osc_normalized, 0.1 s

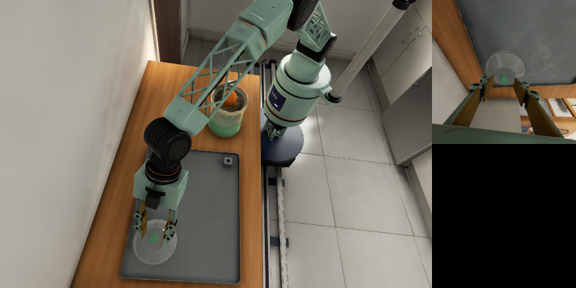R 1029 475 106, 32 33 -89, -72 70 0, 62. Base. Camera 1009 666 903, -32 -42 -85, -88 46 10

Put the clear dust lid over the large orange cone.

[0.000, 0.000, 0.000, 0.000, 0.000, 0.000, 0.30, 0.000, 0.000, 0.000]
